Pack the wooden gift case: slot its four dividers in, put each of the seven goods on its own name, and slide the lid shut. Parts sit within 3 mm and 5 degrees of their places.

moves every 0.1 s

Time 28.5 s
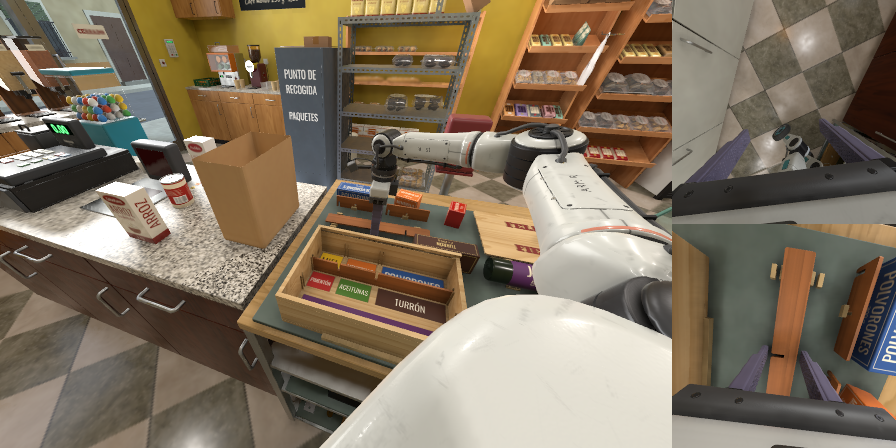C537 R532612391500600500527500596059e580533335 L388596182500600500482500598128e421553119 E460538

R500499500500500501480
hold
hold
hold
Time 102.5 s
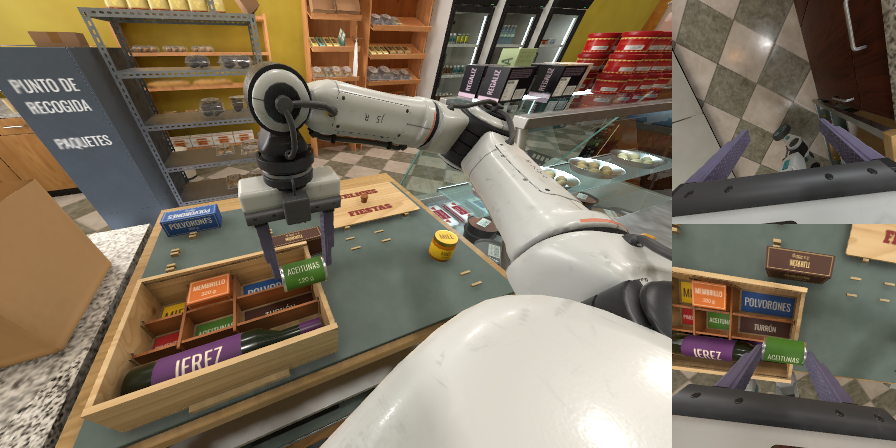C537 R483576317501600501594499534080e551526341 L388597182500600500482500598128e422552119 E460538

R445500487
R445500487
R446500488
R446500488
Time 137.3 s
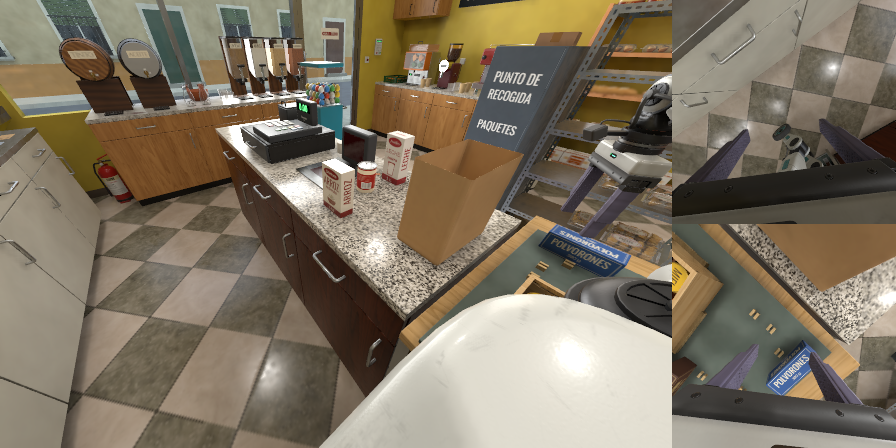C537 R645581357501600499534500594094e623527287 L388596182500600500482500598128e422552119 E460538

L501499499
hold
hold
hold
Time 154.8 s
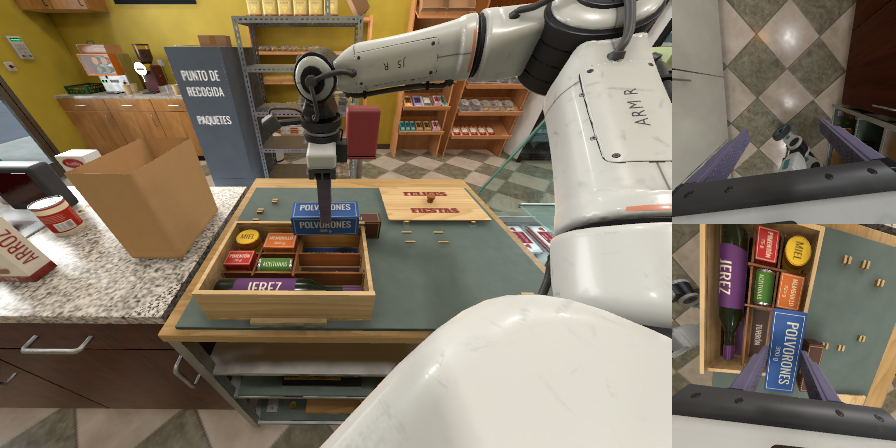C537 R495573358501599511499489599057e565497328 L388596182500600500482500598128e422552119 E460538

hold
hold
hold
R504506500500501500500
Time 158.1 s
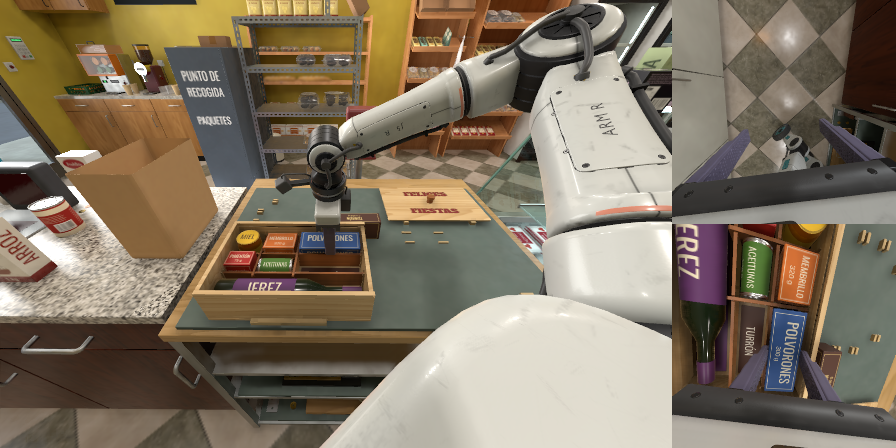C537 R497597358501597523501477597058e564502331 L388596182500600500482500598128e422552119 E460538

R500501500496500500500
R500501501496500500500
R500500501497500500500
R500501500497500500500
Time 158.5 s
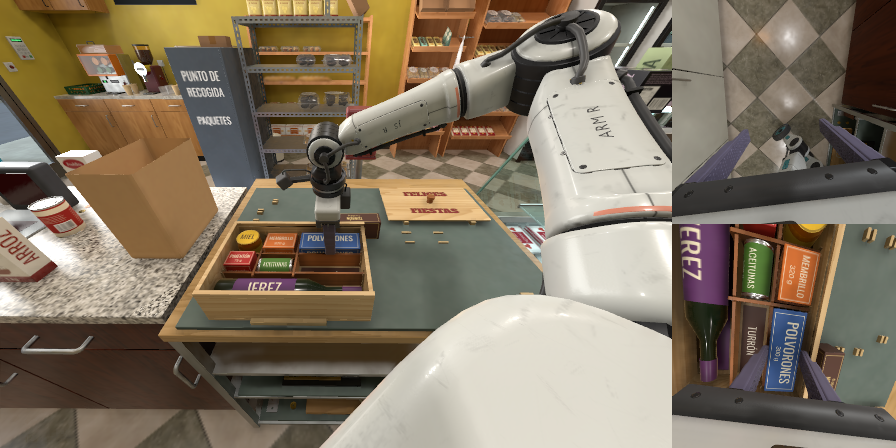C537 R497597358501598517501483598058e564503332 L388596182500600500482500598128e422552119 E460538

R500501501496500500500
R500501501496500500500
R500502501497500500500
R500502501498500500500
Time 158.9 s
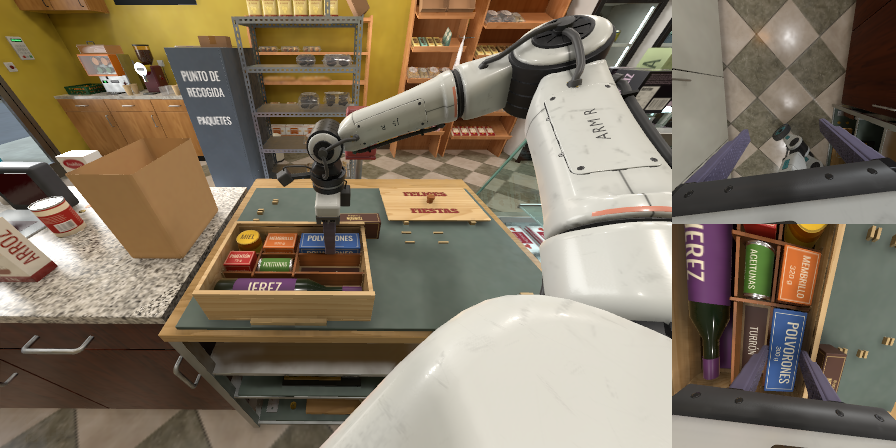C537 R497597358501599513501487599058e564504332 L388596182500600500482500598128e422552119 E460538

R500502501498500500500
R500502501499500500510
R500502500499500500503
hold
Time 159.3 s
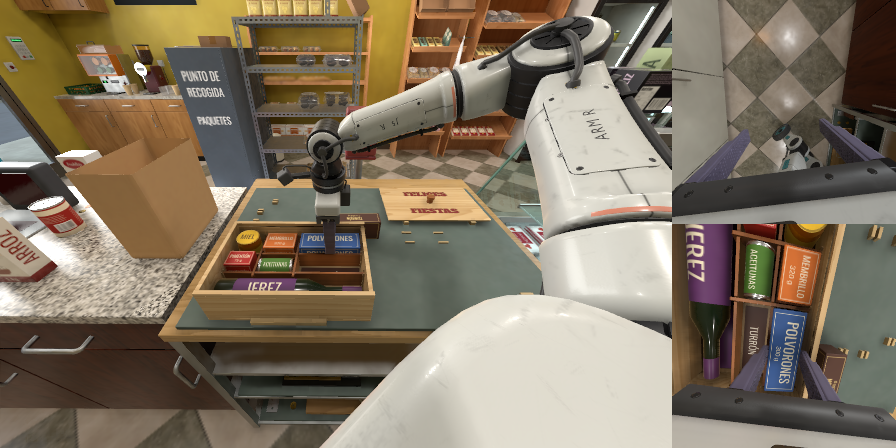C537 R497597358501599512501488599058e564504333 L388596182500600500482500598128e422552119 E460538

hold
R500501503501501500500
R500501502503500500500
R500500502505500500500
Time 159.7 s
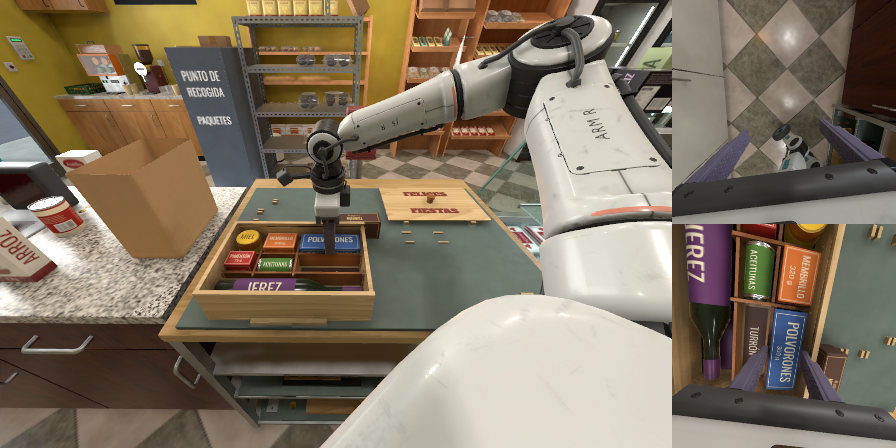C537 R497597358501599513501487599060e564504332 L388596182500600500482500598128e422552119 E460538

R500499501506500500500
R500497501506500500500
R500496502506500500500
R500496502506500500500
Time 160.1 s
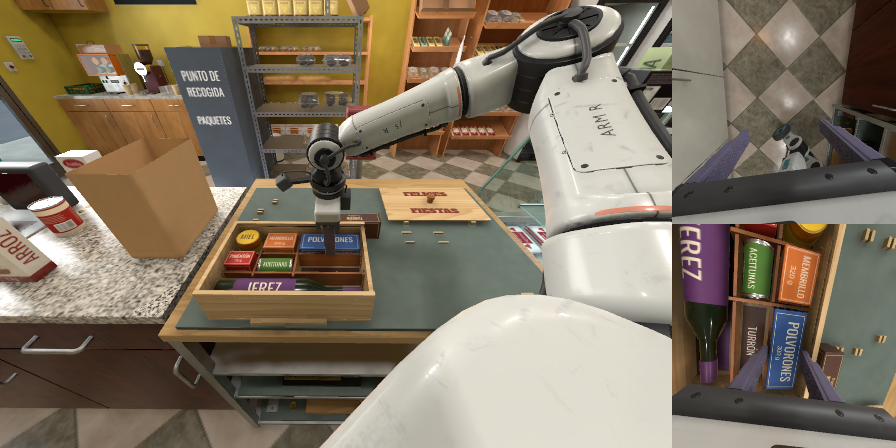C537 R497597358501598520501480598060e564502331 L388596182500600500482500598128e422552119 E460538

R500497502506500500500
R500497502505500500500
hold
hold
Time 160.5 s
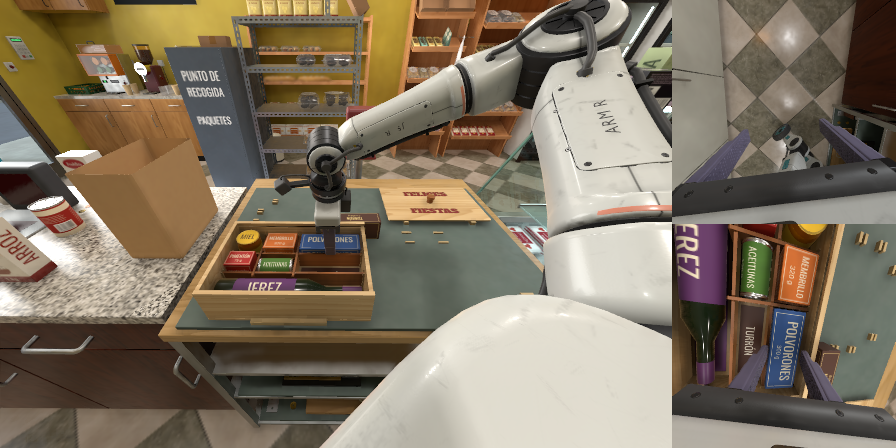C537 R497597358501597526501474597060e564501331 L388596182500600500482500598128e422552119 E460538

R500499501
hold
hold
hold
hold
R500499501501500500488
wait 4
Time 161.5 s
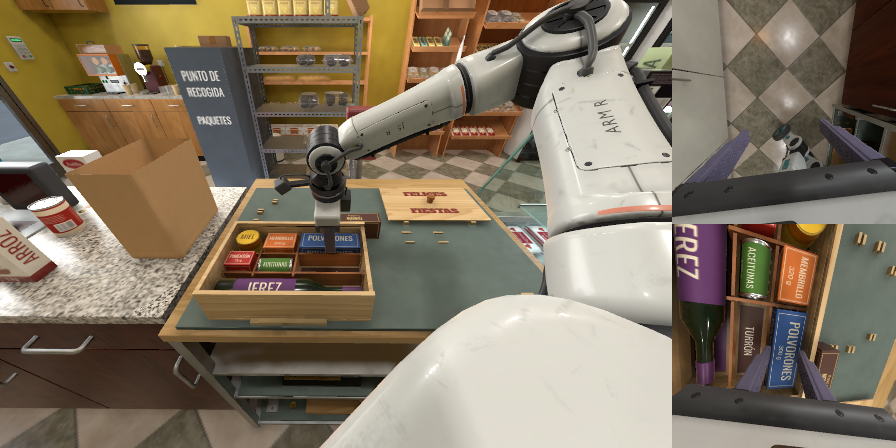C537 R497596358501597526501474597048e564500331 L388596182500600500482500598128e422552119 E460538

hold
hold
hold
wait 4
R500491498
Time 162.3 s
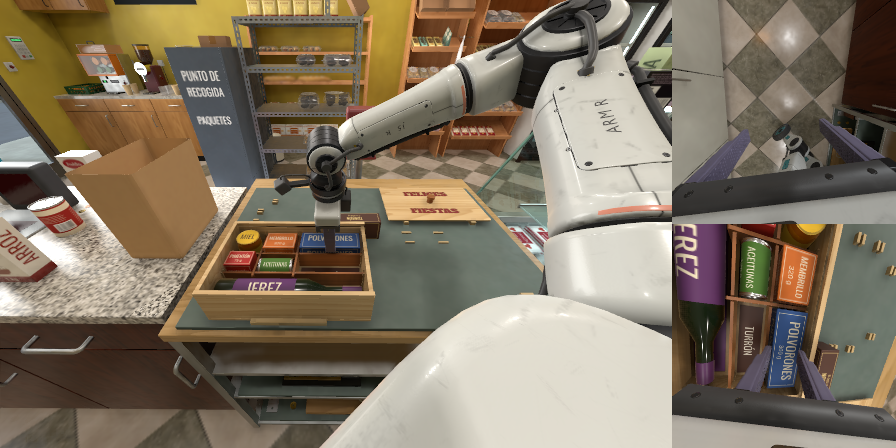C537 R497596358501596526501474596048e564500330 L388596182500600500482500598128e422552119 E460538

R499480497
R499466498500501501500e509492493
R501459501499506500514e508490492
R506469506498520500500
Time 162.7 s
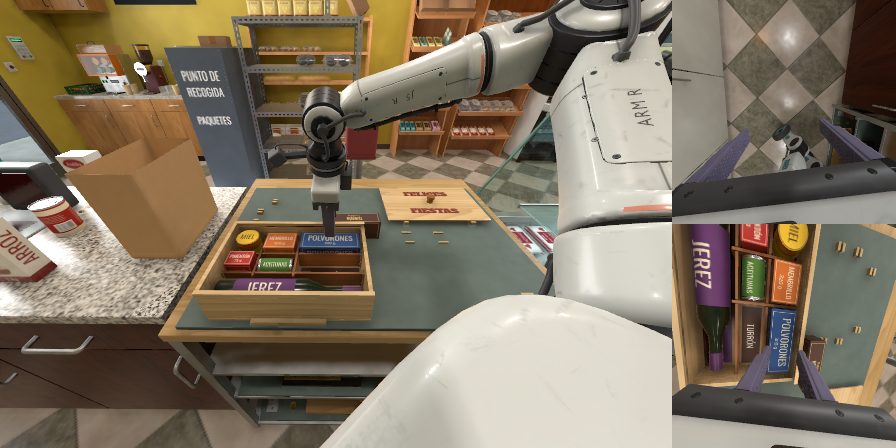C537 R497581358502597525509474596048e567497328 L388596182500600500482500598128e422552119 E460538

R509484510497535500500
R510496512497542501500e486499502
R510502512497543502500e490509508
R510504512497543502500e492509507
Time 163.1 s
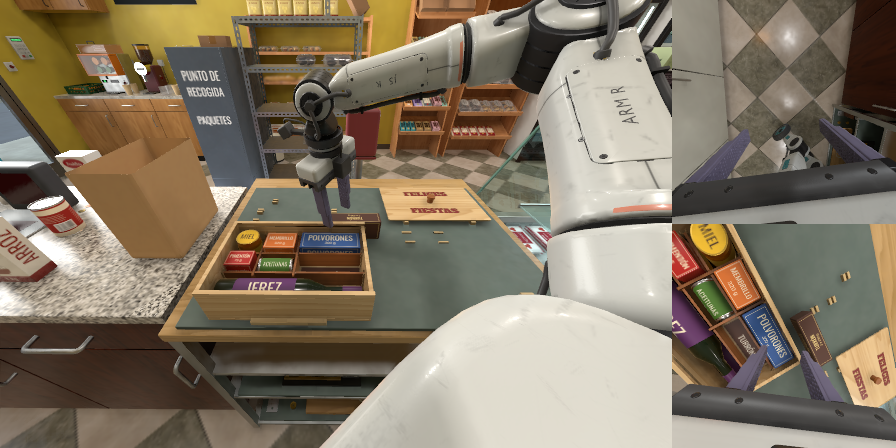C537 R502579363513598515564480574062e562496328 L388596182500600500482500598128e422552119 E460538

R510504512498543502500e492505504
R509504511498542503500
R508504511499542503500
R508503512500543503500
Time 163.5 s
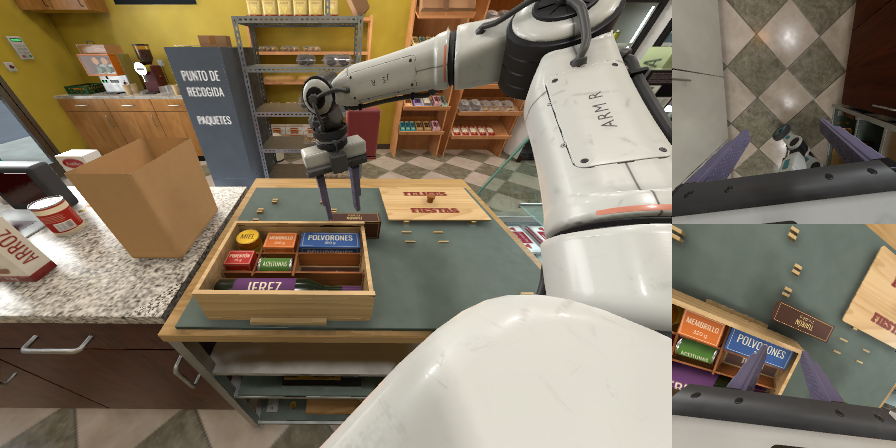C537 R505581368515599503597485520062e559498330 L388596182500600500482500598128e422552119 E460538

R507503512500543503500
R507504512501543504500e503505503
R507504513501542504500
R507503513502542503500
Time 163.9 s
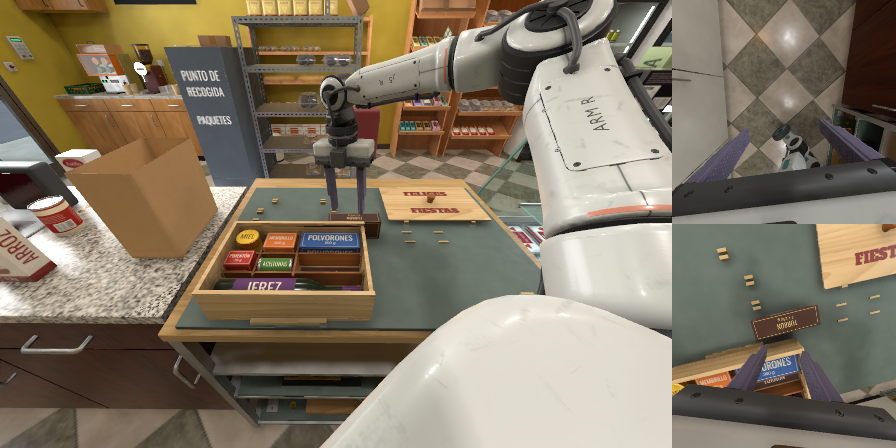C537 R508582373509599496593490464062e560499331 L388596182500600500482500598128e422552119 E460538

R506503514502543503500
R506503514503543503500
R507504514503543502500e506501500
R507503514503542501500
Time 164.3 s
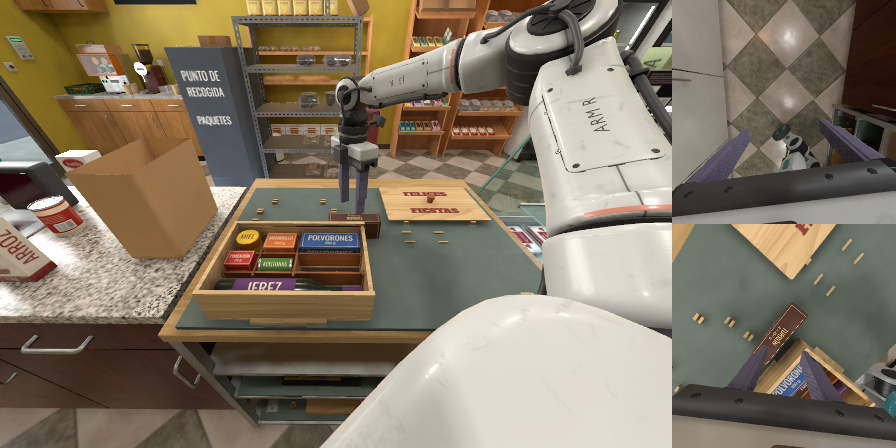C537 R511584379502600496545496411062e562500330 L388596182500600500482500598128e422552119 E460538

R507503514503541501500
R505502511503533501500
R505501508502523500500
R503501504501512500500
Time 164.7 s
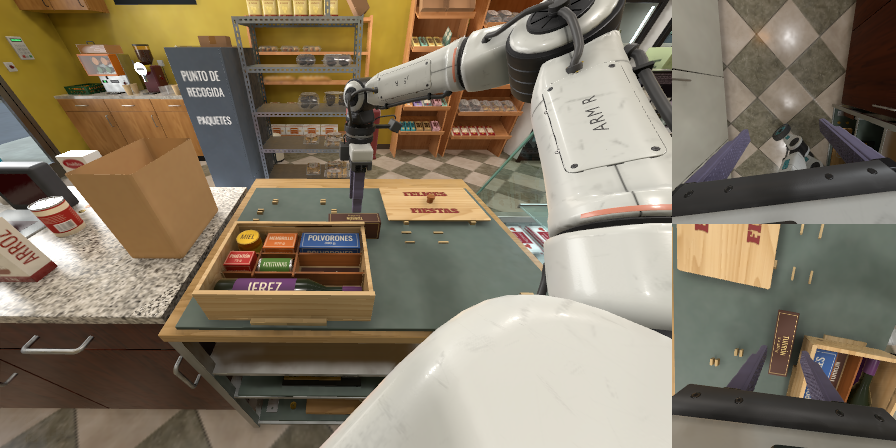C537 R514585384500600499502499400062e562499330 L388596182500600500482500598128e422552119 E460538

R501501502501504500500
hold
hold
hold
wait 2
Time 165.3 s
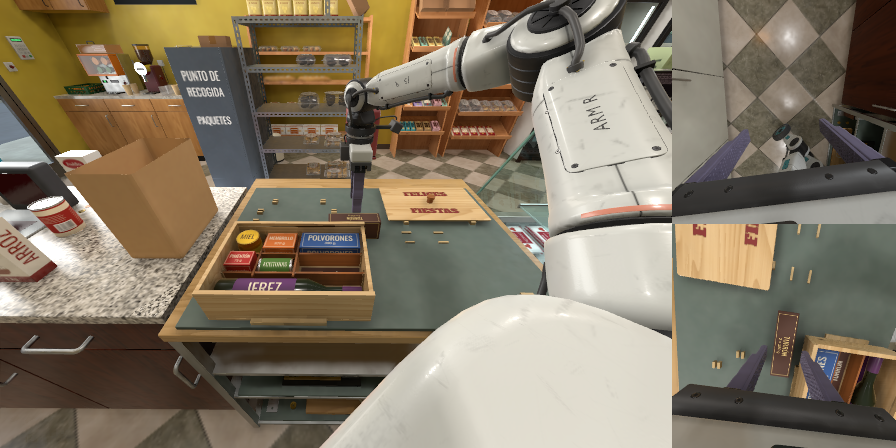C537 R514585384500600500501500400062e562498330 L388596182500600500482500598128e422552119 E460538

R500511500
R499522500
R500528500
R500527500
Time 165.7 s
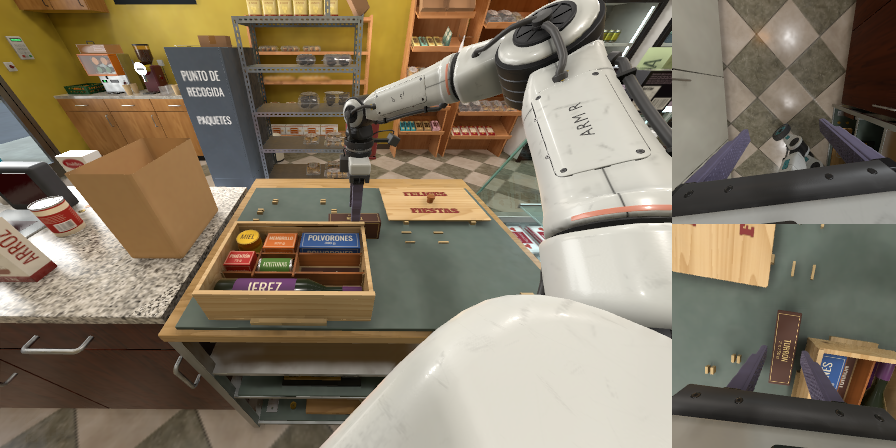C537 R514595384500600500501500400062e561501331 L388596182500600500482500598128e422552119 E460538

R500523500
R500516500
R500508500
hold
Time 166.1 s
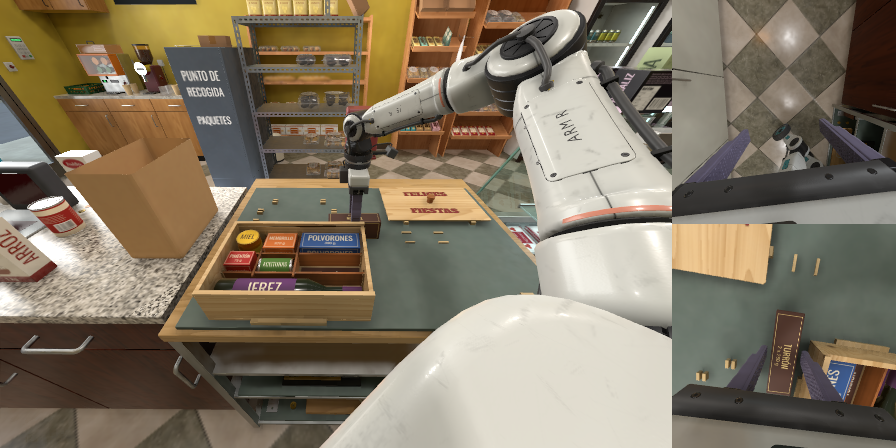C537 R514600384500600500501500400062e560503333 L388596182500600500482500598128e422552119 E460538

hold
R500500500500500500477
hold
hold
hold
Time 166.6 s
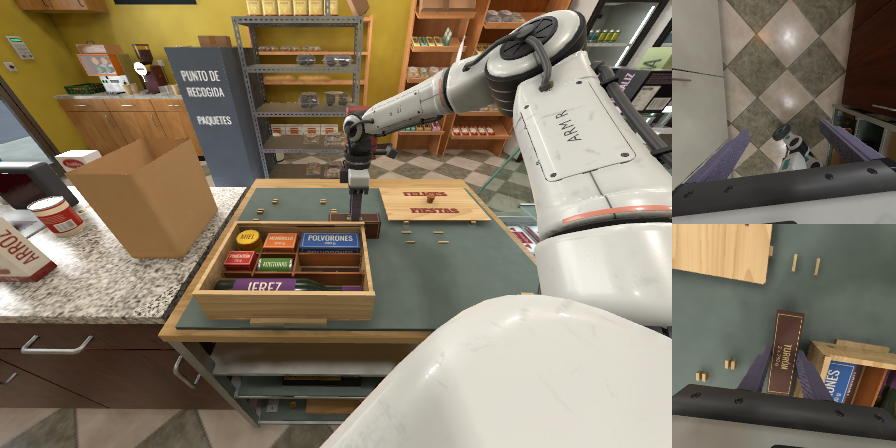C537 R514600384500600500501500400044e560503333 L388596182500600500482500598128e422552119 E460538

hold
hold
R500500500500500500493
R500500500500500500504
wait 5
R500487500e504498498
R500472500
R499456501
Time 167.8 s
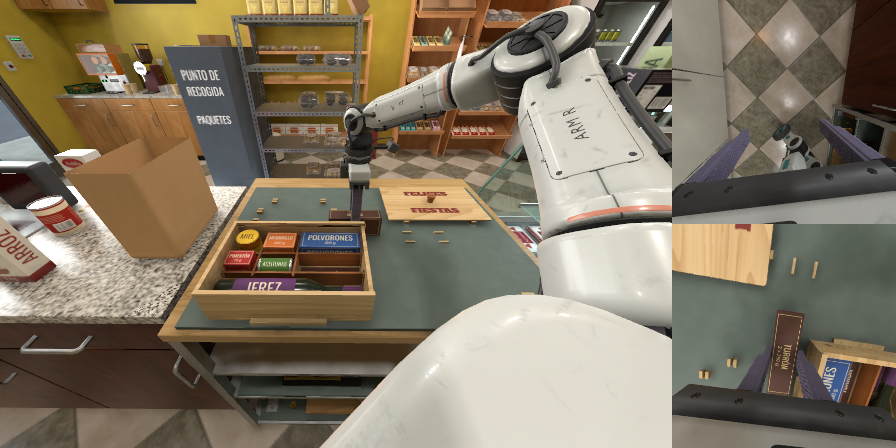C537 R514597384500600499501499400044e561502331 L388596182500600500482500598128e422552119 E460538

R498448499500497500500
R497449494500488500500
R495456490501478500500
R494473485500468500500
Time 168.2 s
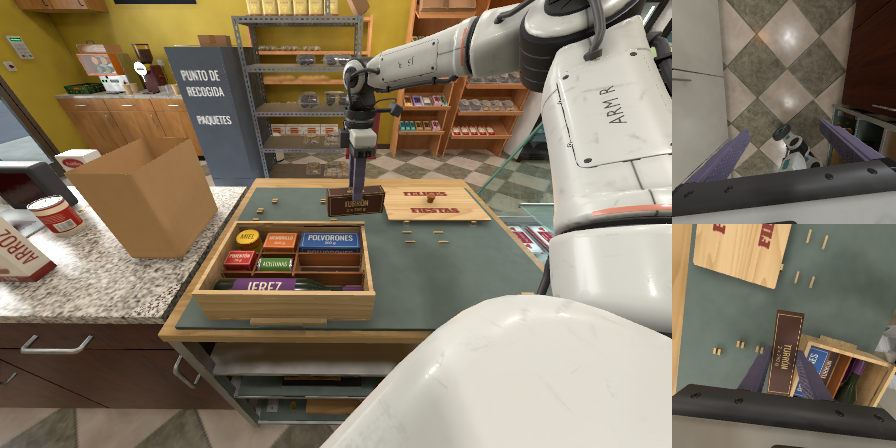C537 R513575382500600500519500402044e563495327 L388596182500600500482500598128e422552119 E460538

R492489482500462500500e510500498
R492498481500460500500
R492498481500460500500
R492498481500460500500
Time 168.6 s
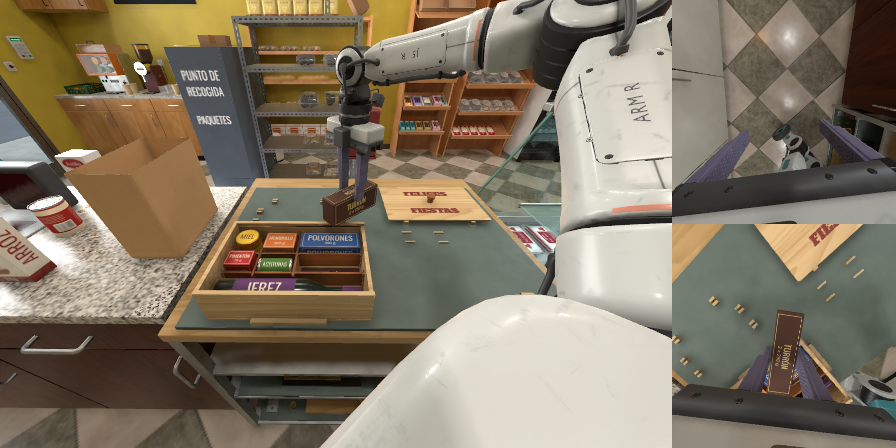C537 R509572374501600500571500429044e567495326 L388596182500600500482500598128e422552119 E460538

R492498481499460500500
R492499481499460500500
R492499481500460501500e507506502
R492498481500460501500e507506502
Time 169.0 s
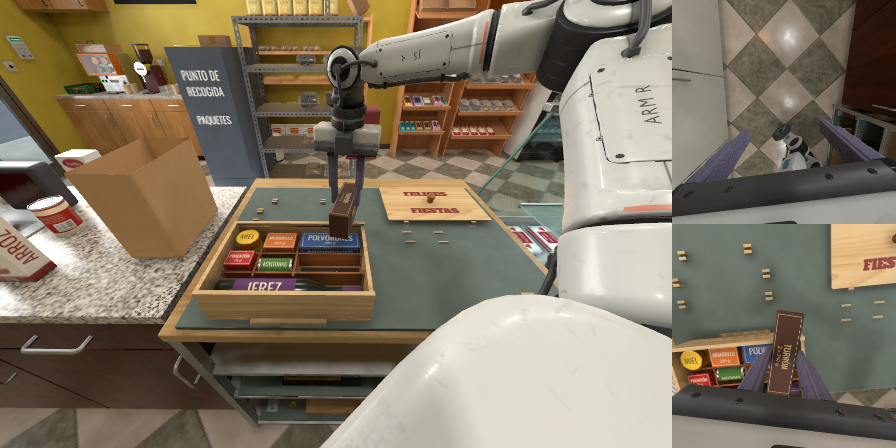C537 R506572366500600500599500483044e569496326 L388596182500600500482500598128e422552119 E460538

R493499481499460500500e504505502
R492499481500460500500
R492499481500460500500
R492498481500460500500
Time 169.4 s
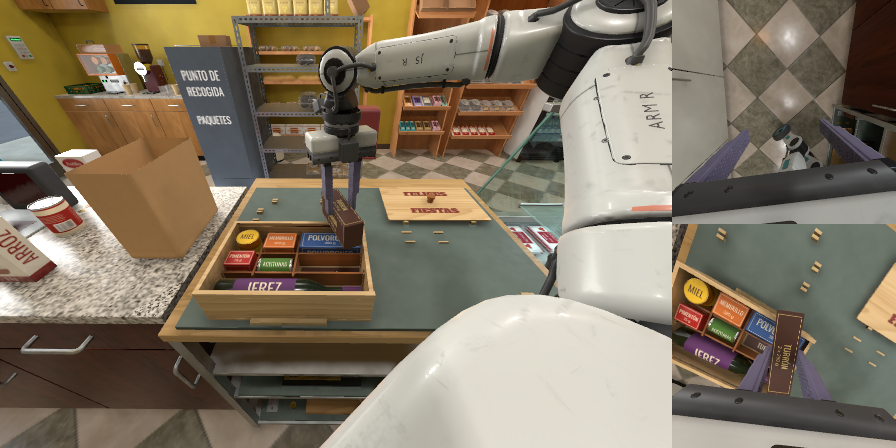C537 R502573357500600500590499543044e571498327 L388596182500600500482500598128e422552119 E460538

R492498481499460500500
R491498481499460500500e500505503
R492499481500460500500
R492499481500460501500
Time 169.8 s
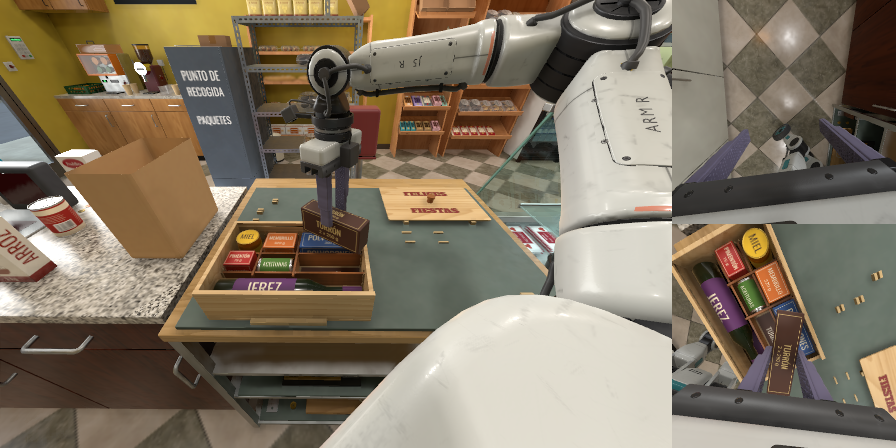C537 R499573349501600500549499587044e570499328 L388596182500600500482500598128e422552119 E460538

R492498482500462501500
R494498486500470500500
R496499490500479500500
R498499494499489500500
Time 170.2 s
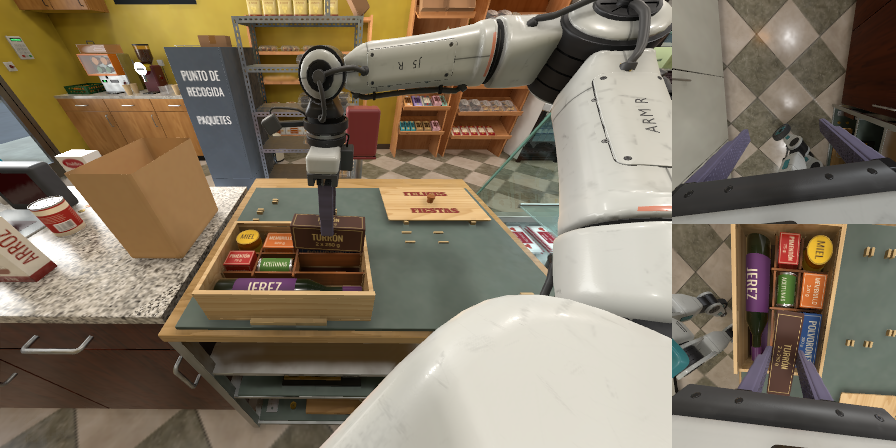C537 R496573343500600500504499600044e570499328 L388596182500600500482500598128e422552119 E460538

hold
R500498500500500500500
R500498500
hold
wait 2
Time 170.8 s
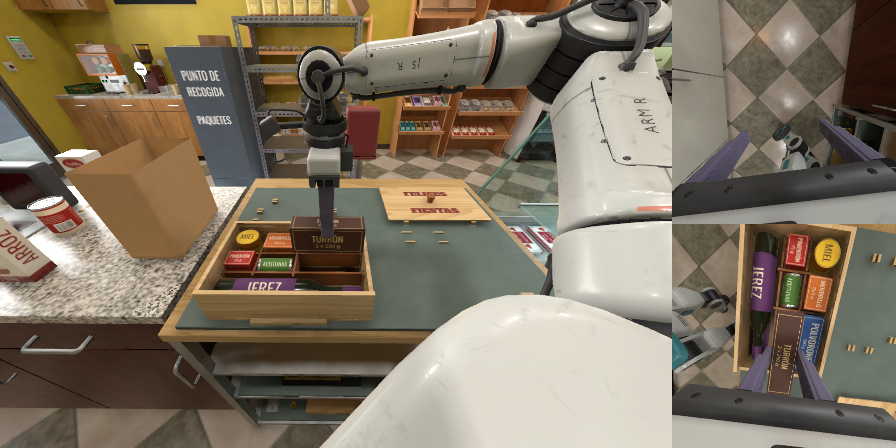C537 R496573343500600500501500600044e570499328 L388596182500600500482500598128e422552119 E460538

R500510500
R501522500e500510506
R501530500
R500532500
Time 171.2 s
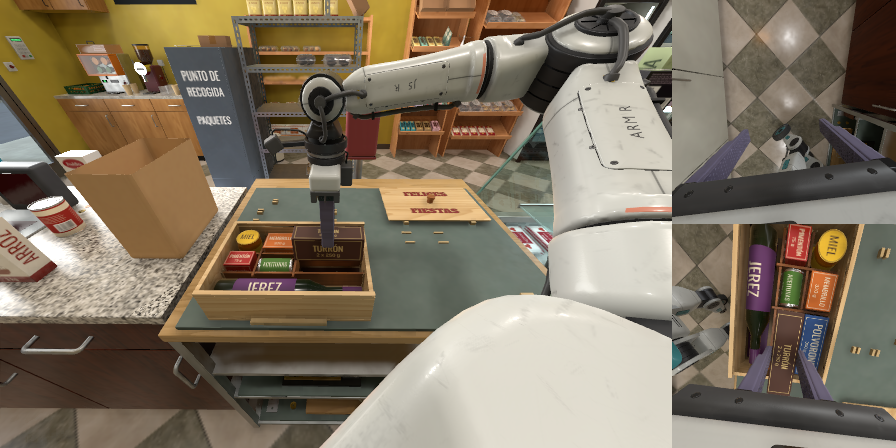C537 R496582343500600500501500600044e569503330 L388596182500600500482500598128e422552119 E460538

R500531499500499500500
R501527499
R501519499
R500513499
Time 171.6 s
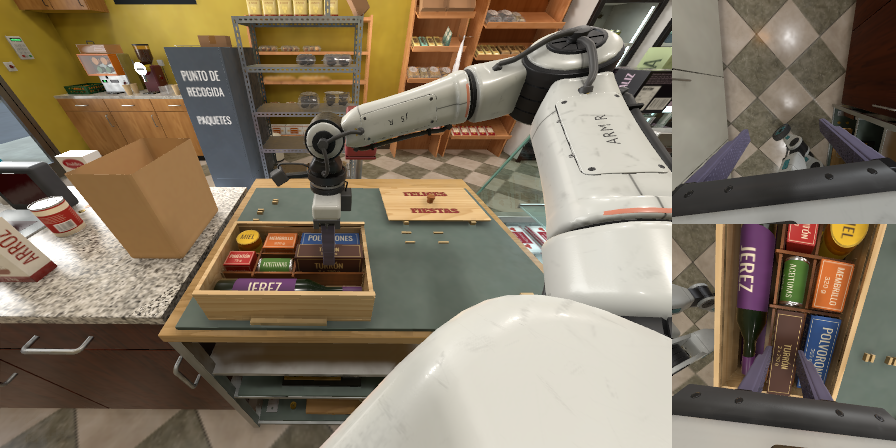C537 R496594342500600500500500600044e568506332 L388596182500600500482500598128e422552119 E460538

R500510499
R501511499500500500510
R501506500500500500504
hold
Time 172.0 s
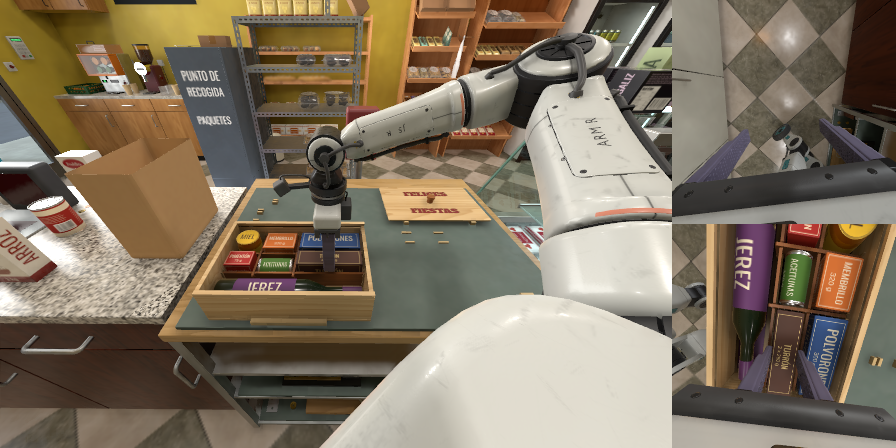C537 R497599342500600500500500600045e567507333 L388596182500600500482500598128e422552119 E460538

R500500500
hold
hold
hold
hold
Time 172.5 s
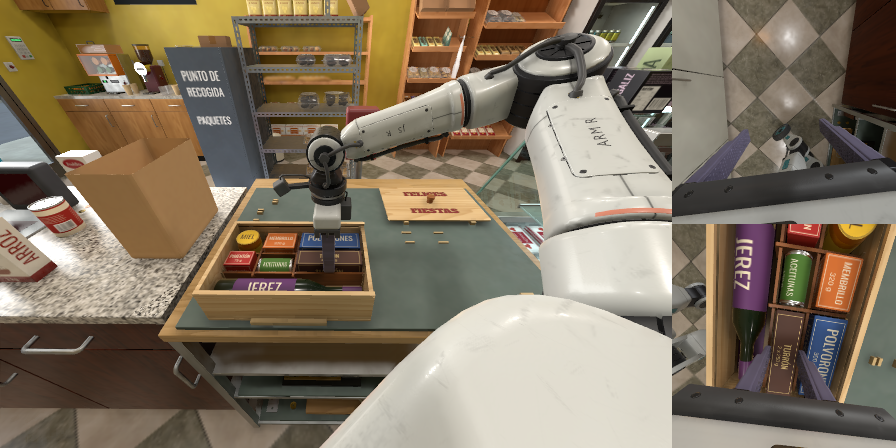C537 R496599342500600500501500600048e567507333 L388596182500600500482500598128e422552119 E460538

R500493500
R500484499e504498498
R500473499
R500466500500500500497
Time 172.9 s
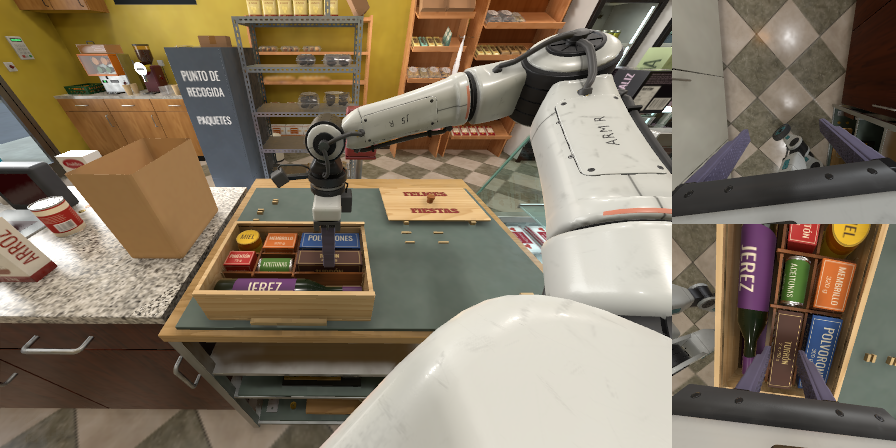C537 R497594342500600500501500600048e569506332 L388596182500600500482500598128e422552119 E460538

R500468500
R500476500
R500487500
hold
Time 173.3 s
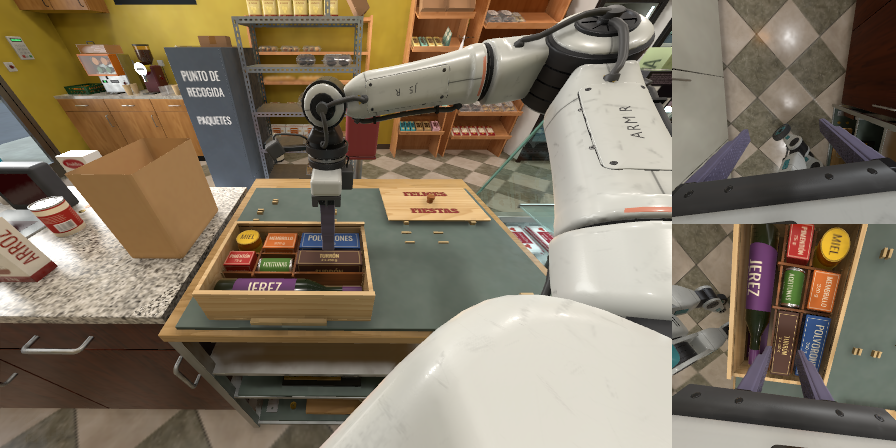C537 R496581342500600500500500600045e570502330 L388596182500600500482500598128e422552119 E460538

hold
hold
R500500500
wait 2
B504500495
B513500482
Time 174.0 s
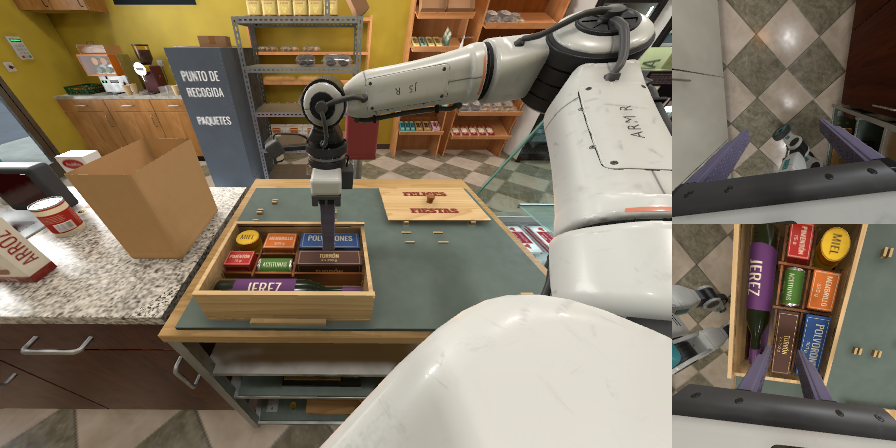C537 R496581342500600500500500600045e570502330 L388596182500600500482500598128e421552119 E460538

B523499468
R500502502 L499500503 B526499464
B519500473
R501499499
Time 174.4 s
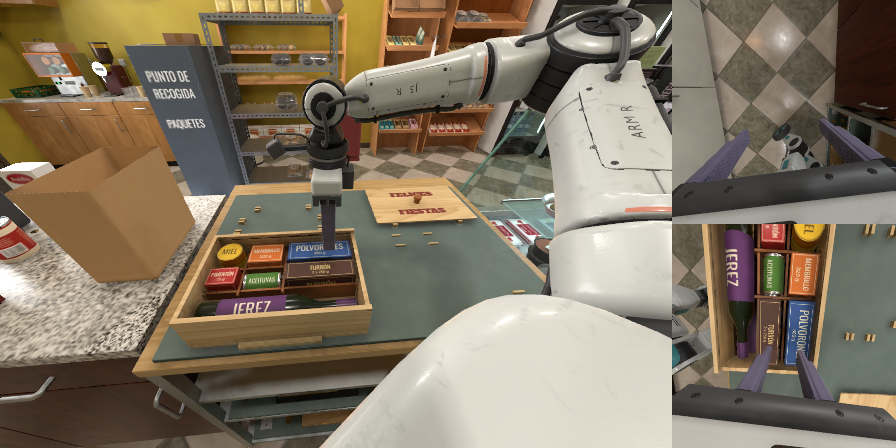C537 R497582342500600500500500600045e571502329 L388596182500600500482500598128e420552120 E460538

R500498497 L501500496
hold
hold
hold
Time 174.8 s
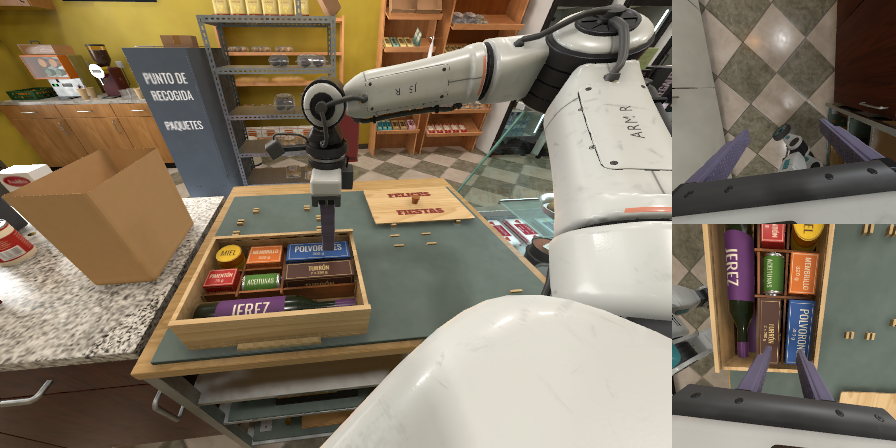C537 R496581342500600500500500600045e570502330 L388596182500600500482500598128e422552119 E460538

hold
hold
hold
R510502511500505501500
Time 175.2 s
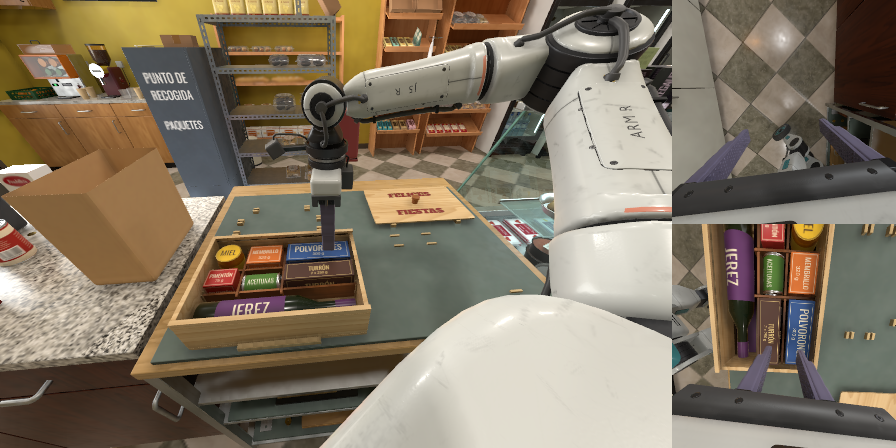C537 R496581342500600500500500600045e570502330 L388596182500600500482500598128e422552119 E460538

R520503522500512501500
R530504531500517502500
R535504538501520502500
R537505540501521502500e528520496
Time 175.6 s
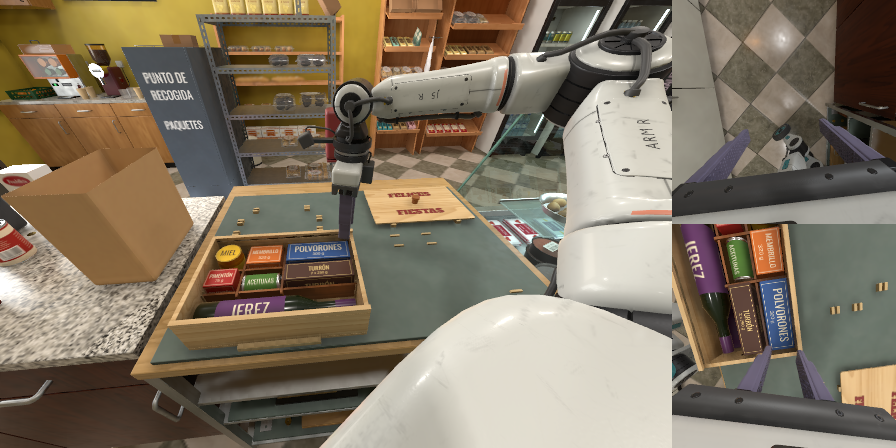C537 R506583353498600500520500598045e580507329 L388596182500600500482500598128e422552119 E460538

R537505541501521502500
R538506541501521502500
R538505541502521502500
R538505541502521501500
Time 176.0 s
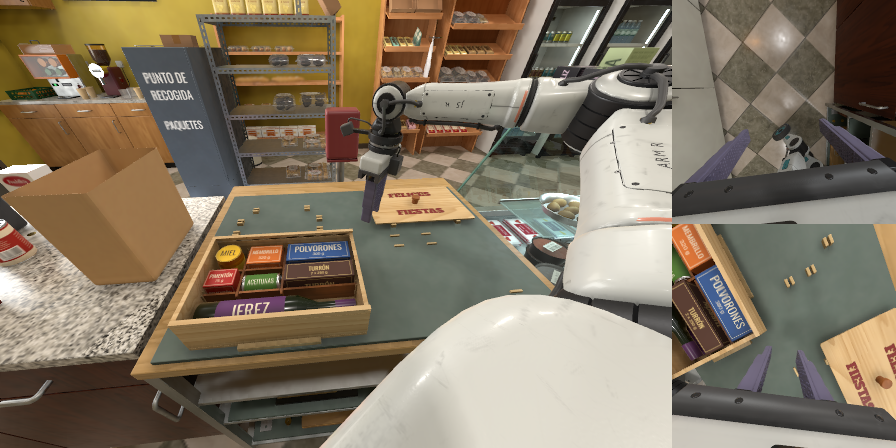C537 R525585373494600503553501585045e590515327 L388596182500600500482500598128e422552119 E460538

R538505541502521501500
R537505541503521501500e506510499
R537505541503521501500e503508500
R538506541503521501500e498504503
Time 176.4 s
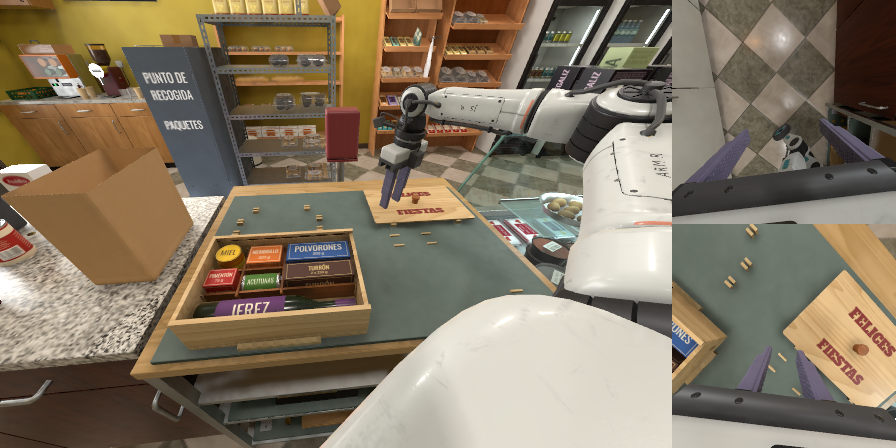C537 R541588391493599508577500563045e592519326 L388596182500600500482500598128e422552119 E460538

R538505542503521501500e493500505
R538505542503521501500e488500508
R537505542503521501500e484501510
R537505541503521500500e478503513
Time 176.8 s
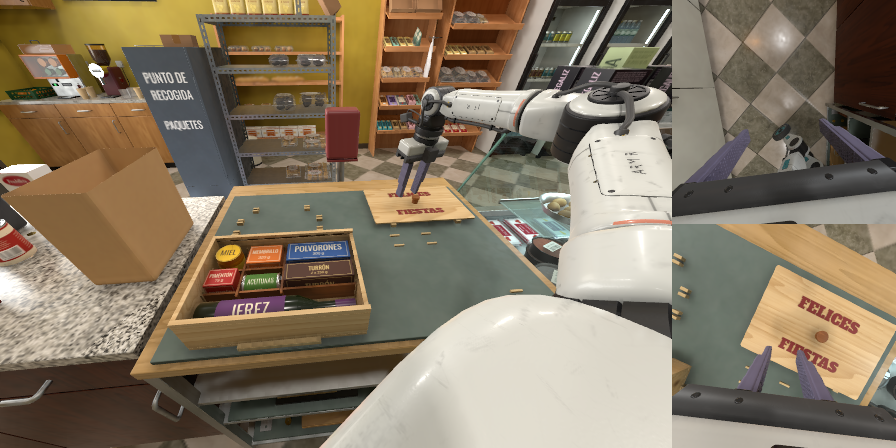C537 R558590409494599513594501535045e587519329 L388596182500600500482500598128e422552119 E460538

R536505540503520500500
R529504533503516500500
R520502524503512499500
R509501513502506499500
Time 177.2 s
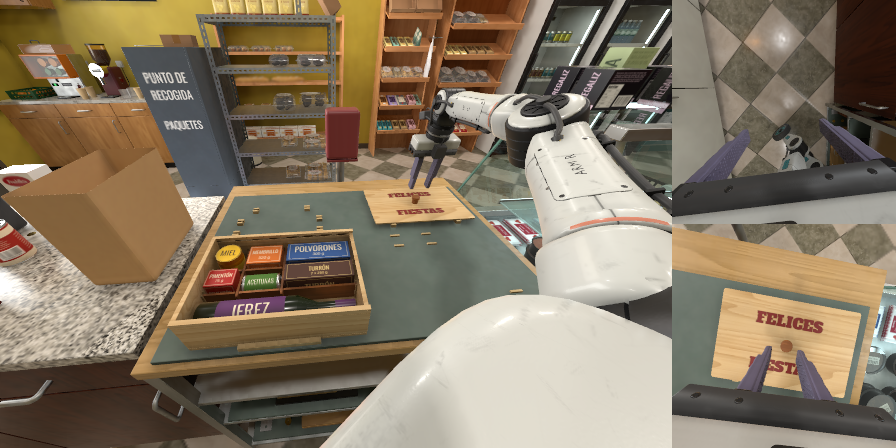C537 R572592422498599517599500511045e575523336 L388596182500600500482500598128e422552119 E460538

R501500505
hold
R500500501500500500500
hold
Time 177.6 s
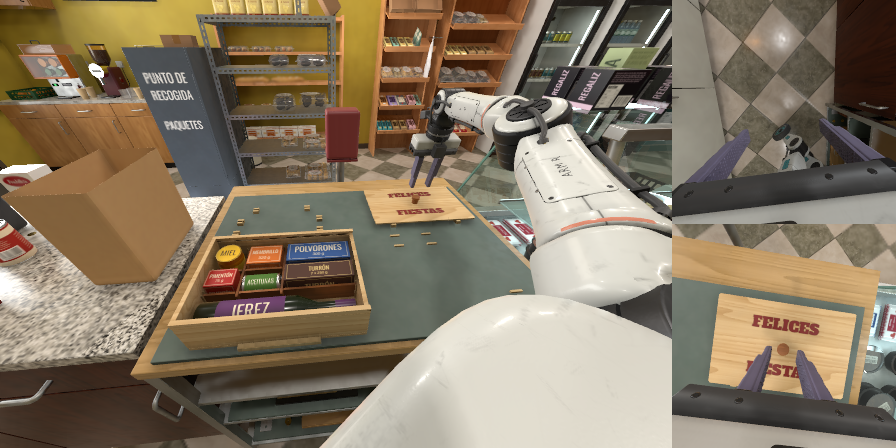C537 R572592424499598517600500509045e573524337 L388596182500600500482500598128e422552119 E460538

hold
hold
hold
R499511500e499499500
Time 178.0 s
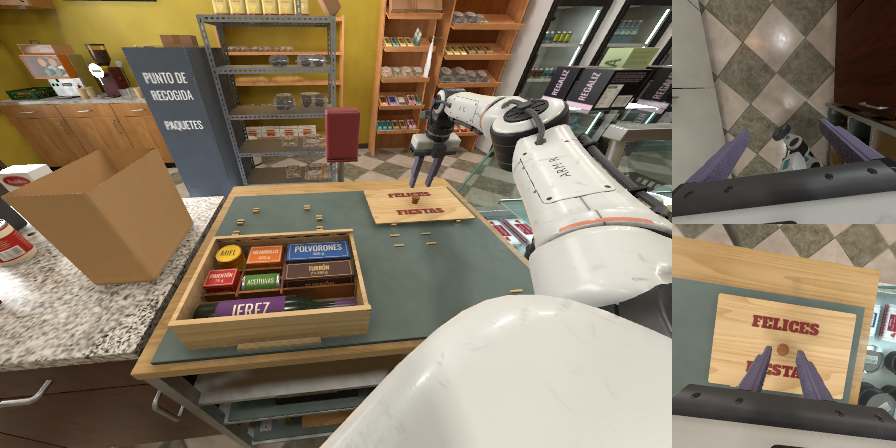C537 R572592424499598517600500509045e572525337 L388596182500600500482500598128e422552119 E460538

R498522500e497499500
R499522500e496500501
R500517500e493499501
R500514499e490497503
